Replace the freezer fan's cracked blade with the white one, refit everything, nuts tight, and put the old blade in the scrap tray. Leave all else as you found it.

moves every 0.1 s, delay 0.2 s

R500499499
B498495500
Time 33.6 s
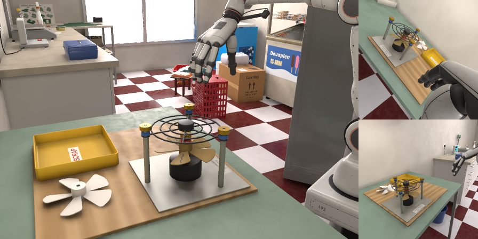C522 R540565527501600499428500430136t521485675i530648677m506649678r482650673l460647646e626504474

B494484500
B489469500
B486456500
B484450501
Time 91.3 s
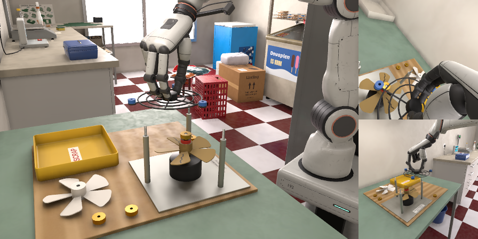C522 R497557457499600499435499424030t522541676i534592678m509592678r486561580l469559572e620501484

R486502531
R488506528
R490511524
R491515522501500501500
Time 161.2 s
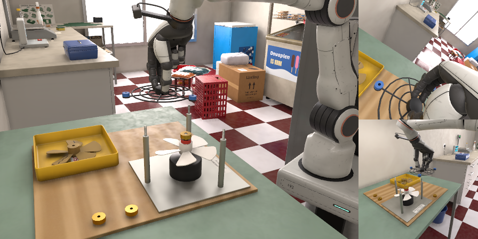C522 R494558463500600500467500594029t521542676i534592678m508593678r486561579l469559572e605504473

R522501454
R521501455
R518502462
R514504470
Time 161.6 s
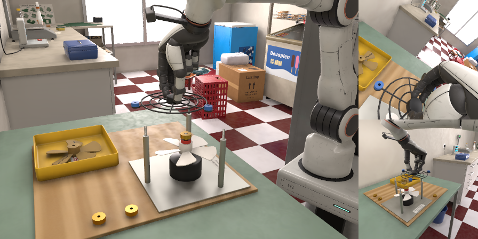C522 R502558445500600501466499594029t521542676i534592678m508593678r486561579l469559572e606505470

R509506481i498490498m500488496
R505505491
R502503497
R501500500t501520494m500489496
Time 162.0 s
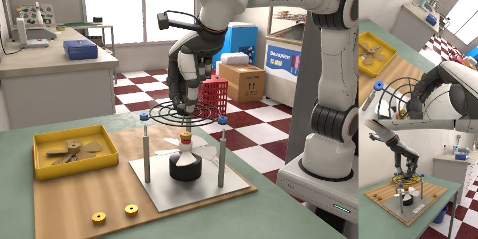C522 R508560432500600501466499594029t521542676i534592678m508593678r486561579l469559572e605506466

Rt501518495i499491497
Rt501517495m500490496
Ri499492497
hold
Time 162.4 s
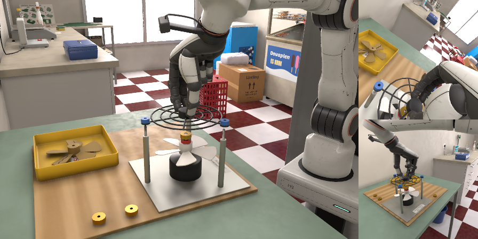C522 R508561431500600501466500594029t521542676i534592678m509593678r486561579l469559572e605506465

Rt501519495i498492498
R500498502t502522494i498490498m500488496
Rt502523493i498489497
hold
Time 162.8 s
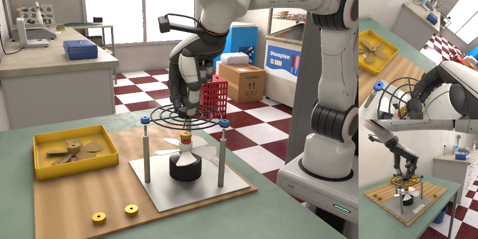C522 R508561431500600500466500594029t521542676i534592678m509593678r486561579l469559572e605506465

Rt501521494i498490497
Rt501520494
R501499500m500489496
Rt501519495i499491498
R501500500
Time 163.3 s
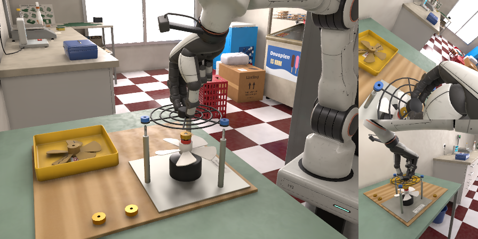C522 R508561431500600500466500594029t521542676i534592678m509593678r486561579l469559572e605506466

R500502500501500500500
R500503500
R501504500t501518495i498492497m499490496
R501503501t501517495
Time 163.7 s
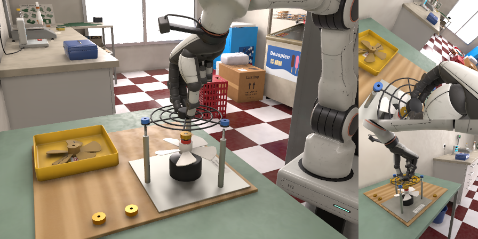C522 R508561431500600501466499594029t521542676i534591678m509593678r486561579l469559572e605506465

R501501501i498493498
Rt502519495i499492498
Rt502522494i499490498m500489496
Rt502523493i498490497m500488495
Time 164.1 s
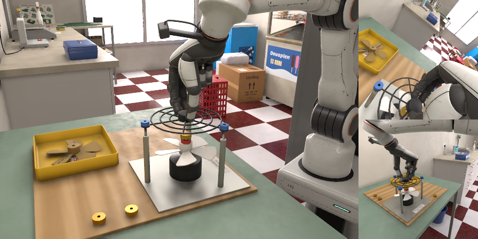C522 R508563431500600501466499594030t521541676i533592678m509593678r486561579l469559572e605506465

Rt502522494i498490497
R501500501499500501500t502521494m500489496
R501502501
R500502501
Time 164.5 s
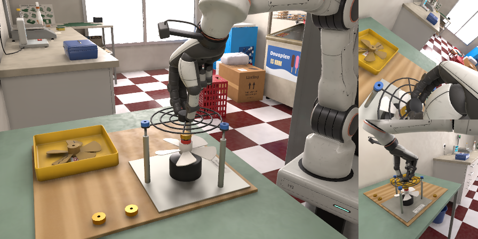C522 R508563431500600501466499594029t521542676i534591678m509593678r486561579l469559572e605506465

R500501501
hold
R501499501
hold
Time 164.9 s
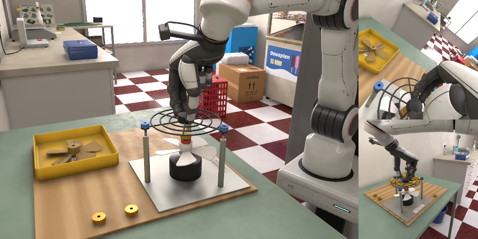C522 R508564431500600501466499594029t521542676i534591678m509593678r486561579l469559572e605506466

hold
R501501501
R501503501
R501505501
R501506501
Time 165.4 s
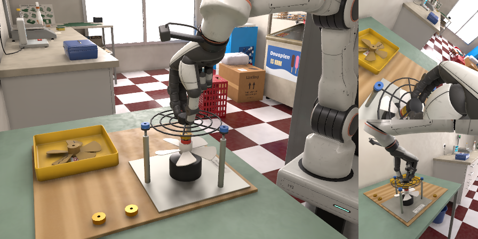C522 R508565431500600501466499594029t521542676i534591678m509593678r486561579l469559572e605506466

R501506501
R500506501t501515496i499493498m500492497
R500504501t500505499i500498499m500497499
R501502501t500499500i500501500m500501500
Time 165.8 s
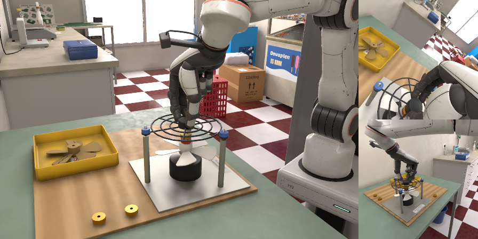C522 R508568431500600501466499594029t521542676i534591678m509593678r486561579l469559572e606506466

Rt500499500i500501500m500501500
Rt500498500i500502500m500502500
Rt500498500i500502500m500502500
Rt500497500i499504500m500504500
Rt500497500m500502500r500500501l500500501
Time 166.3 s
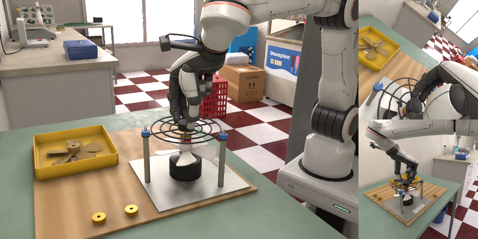C522 R508569431500600501466499594035t521539676i534594678m509595678r486561579l469559572e606506466

R500498500i500502500r500499502l500499502
R500492500t500496500i500503500m500503500r500497508l501497507
R501486502t500503500i500497500m500497500r500496513l502496512
R502478505500497500500t500505500i500495500m500495500
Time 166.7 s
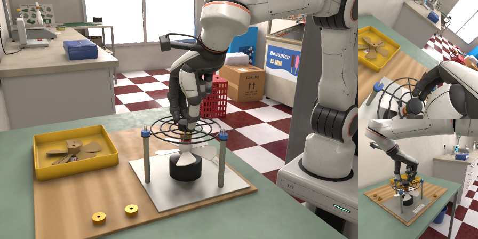C522 R508568431500600501466499594042t521535676i534598678m509598678r486559583l469558575e605506466

R502474510500493500500i500495500
R503478521500490500500t501503499m500498499l500500501
R504488533500486500500t501513497i499494499m500494498r500501497l500501497
R506499546500483500500t500501500i500499500m500499500r500501500l500501500
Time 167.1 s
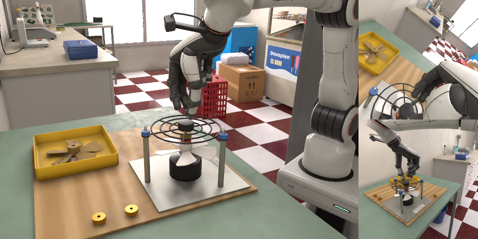C522 R508559433500600501460499592032t521540676i533593678m509594678r486557593l470555585e608505468

R508507555500481500500t501508499i500496499m500495499r500501498l500501498
R508512557500479501500t499494502i501502501m500502501r500500502l500500502
R508514552500478501500
R507518545500477501500
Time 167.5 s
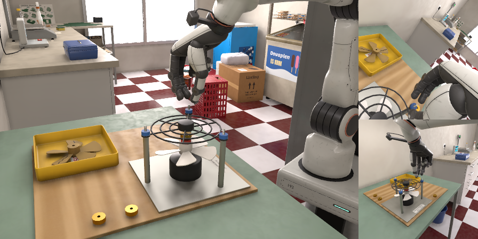C522 R511560454501600500437500578021t522547675i533590677m509590677r486558592l470556583e623501481

R506521539501476501500i500501500
R505526532501476501500
R504531527500477501500
R503536522500479501500
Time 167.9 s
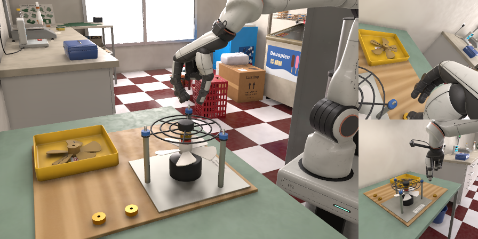C522 R514568472501600500414501550029t521541677i534592678m509592678r486557594l469556585e642502489

R502540517501480501500
R501544512500481501500
R501543508500484501500
R501533505500487501500
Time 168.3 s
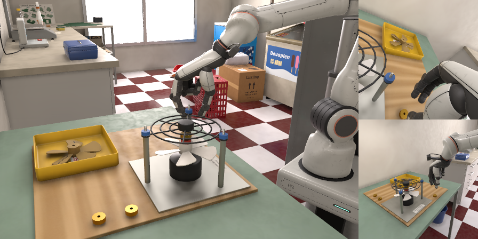C522 R515584481501600501402501520030t521541677i534592678m509592678r486557594l469556585e650504486

R501521502500490501500
R500510501500494501500
hold
hold
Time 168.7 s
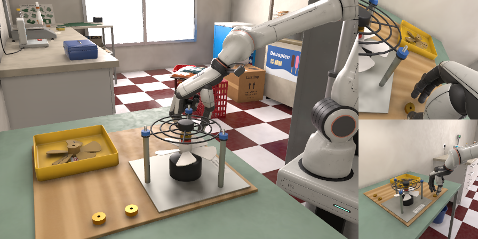C522 R515597482501600501400501501030t521541677i534592678m509592678r486557594l469556585e648503484

hold
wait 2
R500501498
hold
hold
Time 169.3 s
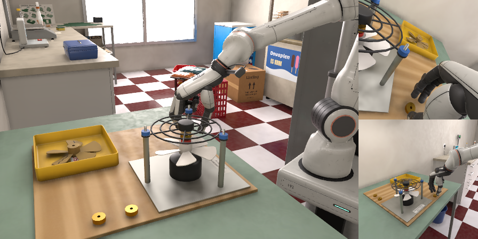C522 R515597482500600501400500501030t521541677i534592678m509592678r486557594l469556585e648503483

hold
R500505500
R501511500499500500500
R501513501
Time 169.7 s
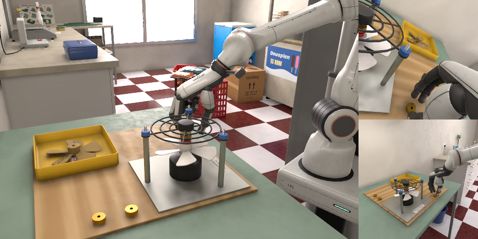C522 R515598482500600501400500501030t521541677i534592678m509592678r486557594l469556585e647503484

R500511501t500504500i500496500m500498500
R500506500500500500500t500506500i500494500m500495500
R500503500i500494500
Rm500495500
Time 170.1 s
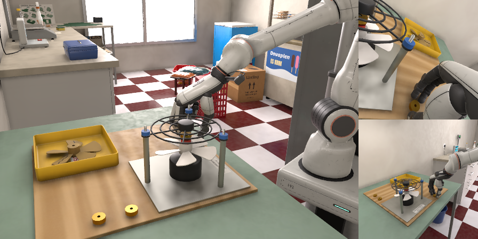C522 R515603482501600500400501501026t521543677i534590678m509591678r486557594l469556585e646503483

R500500500t501510497i499495498m500496498r500500499l501500498
Rt502521493i498491496m499493496r500500496l501500496
R501499500t502522492i498490496m499492496
R500492500t502519494i498490497r500500496l501501496
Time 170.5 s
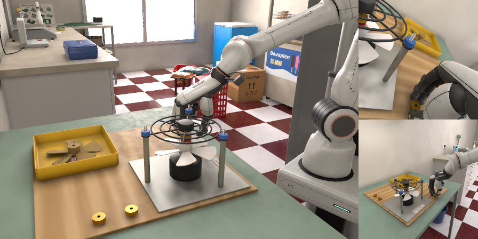C522 R515603482501600500400501501018t521547677i534586678m509587678r486557593l470556584e645503483

R500483500500499500500t502521493i498488496m500489496r500500496l501501496
R500468499500494500500t502523492i498487496m500488495r500500496
R500454498500488500500r500501496l500501497
R499444495500482500500t501522493m500489496r500501496l500501497
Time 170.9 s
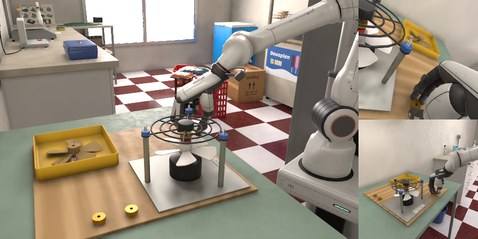C522 R516598482501600500400501499016t522549676i534586678m508587677r486557587l470557579e647503483

R498440491500478500500t501521493i498489496m500490496r500501496l500501497
R497446487500475499500t501520493r499501496l500501497
R497455483499473499500t501519494i498490497m500491496l500501497
R496467478499472499500t501518494i498491497r499502498
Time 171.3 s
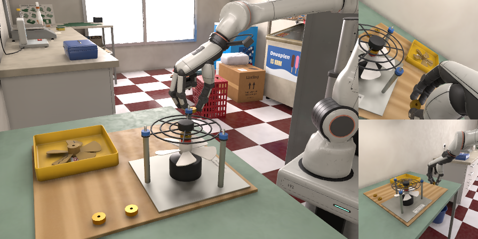C522 R515575479500600501404500472016t521549676i534585677m509587677r486558582l470558575e649503482

R496477473499473500500t501517495m500492497l500501499
R494485465499475499500r500502499
R494492461499477499500t501516495
R495499468499481499500i498492498
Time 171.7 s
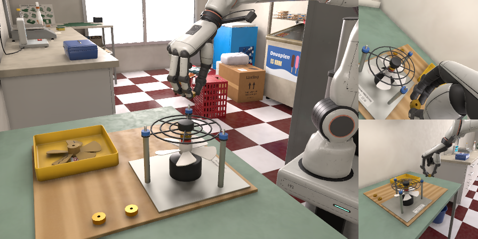C522 R513562469500600501423500436017t521549676i534586677m509587677r486560580l469560572e640502483

R498504481499486500500t501516495
R499504491498492500500
Rt501515495m499493497
hold
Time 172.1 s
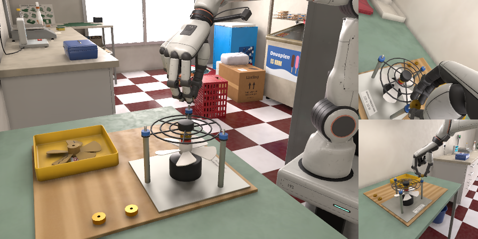C522 R511562458500600501441501419017t521548676i534586678m509587677r486561580l469560572e631501484

Rt501514496i498492498
Rm500493497
hold
hold
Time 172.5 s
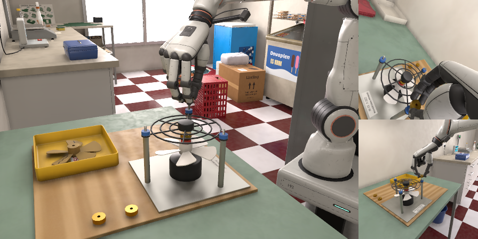C522 R511562457500600500442500418017t521549676i534586678m508587677r486561580l469560572e630501484

R501499501
Rt500513496m500494498
Ri499493497
hold
hold
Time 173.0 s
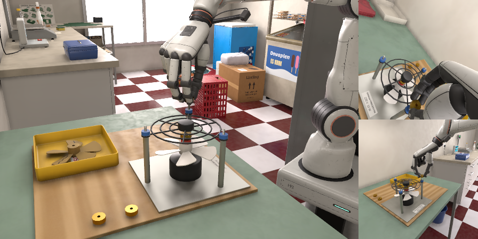C522 R511562458500600500442500419017t521548676i533586678m508587677r486561580l469560572e630501484

R501502500t501514496i499492498m500493497
R501504500t501516495m500492497
R501505500
R501504500i498492497
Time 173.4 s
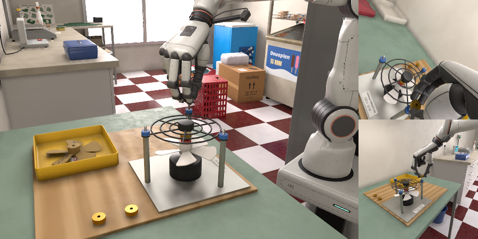C522 R511562458500600500442500419017t521548676i534586678m508587677r486561580l469560572e630501484

Rt501515496m500493497
R500500500
Rt501514496
Ri499493498
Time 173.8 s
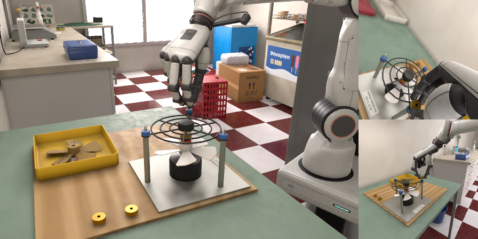C522 R512564457500600500442500419017t521548676i534585678m508587677r486561580l469560572e630501484

R501500500t501513496
R501501500
R500503500
R500504500
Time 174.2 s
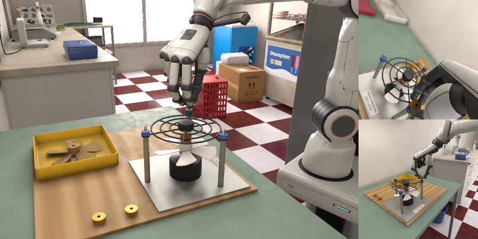C522 R512564457500600500442500419017t521548676i534585678m508587677r486561580l469560572e630501484

R500504500t501510497i499495498m500496498
R501503500t500503499i500498499m500498499
Rt500499500i500501500m500501500
Rt500499500i500502500m500501500
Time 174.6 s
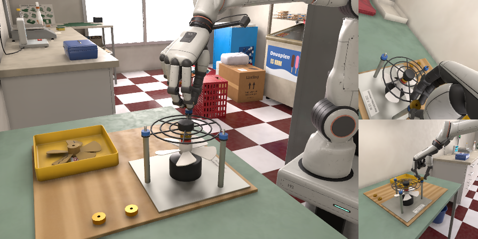C522 R512566457500600500442500419017t521548676i534585678m508587677r486561580l469560572e630501484

R500500500t500499500i500502500m500502500
Rt500498500i500503500m500503500
R499500500t500496500i500504500m500504500
R492500500
R486500499t501497500m500500501r500498503l500499502
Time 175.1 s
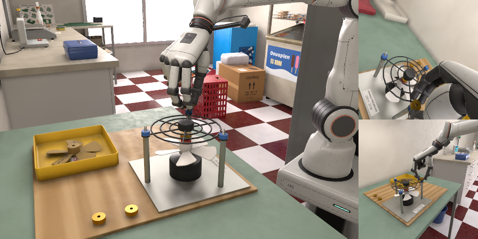C522 R512566457500600500442500419022t520545676i534588677m508590677r486561580l469560572e630501484

R498501492m500499500r500496505l501497507
R514500484
R512499475500500500500r500499503l501498503
R498499471t503506499r500500502l500500501
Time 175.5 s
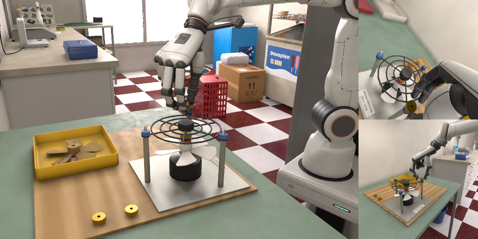C522 R508567457501600500442500419032t520538677i534591677m508592678r486558583l469558575e627501484

R482500480t501509498r500501502
R473500494t498510498r500501502
R476500512t496507499
R487500525t495502500l501500500
